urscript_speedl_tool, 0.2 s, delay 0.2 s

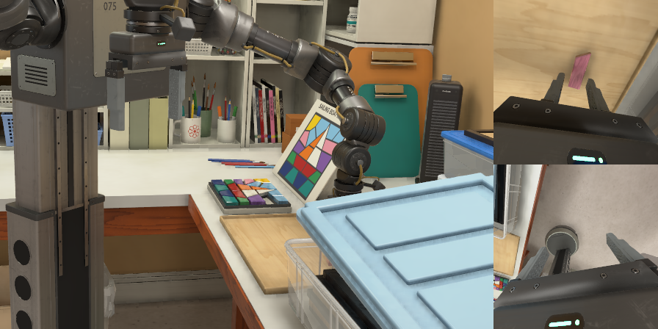R -134 206 1037, 0 100 0, -59 0 -81, 110. L 263 612 1645, -1 100 0, 16 0 -99, 42. Base. Camera 673, 1 25 97, 100 -5 0

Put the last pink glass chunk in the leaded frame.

speedl(in_tool([0.000, 0.000, 0.000, 0.00, 0.00, 0.00]), a=5) # right
rq_move(0) # right
speedl(in_tool([0.000, 0.000, 0.003, 0.00, 0.00, 0.00]), a=5) # left
rq_move(158) # left
set_base([0.000, 0.000, 0.00])
